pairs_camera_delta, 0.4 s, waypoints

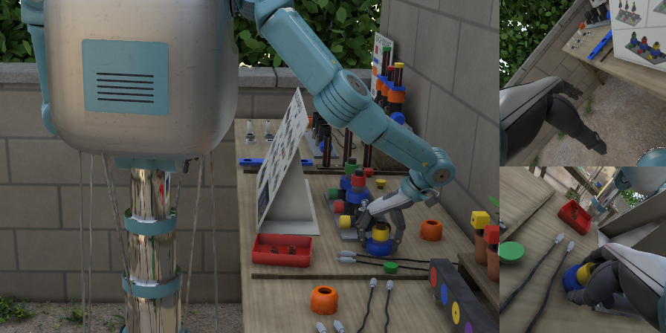R 302 178 1590, -3 95 31, -95 -12 29, 51, tips 15 15 124, 22 82 125, 4 80 125. L -165 -12 1898, -2 95 31, -13 30 -94, 96, tips 15 12 123, 21 -106 124, 4 -106 125. Base. Camera 670, 2 -95 -31

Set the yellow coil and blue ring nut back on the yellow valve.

R: position x=+1 y=-32 z=-10 rotation rx=+0.0 ry=-0.3 rz=-0.1 grip=-14 thumb thumb_x=+1 thumb_y=+16 thumb_z=-3 index index_x=-1 index_y=-12 index_z=-1 middle middle_x=+1 middle_y=-6 middle_z=-1 | L: position x=+0 y=+0 z=+0
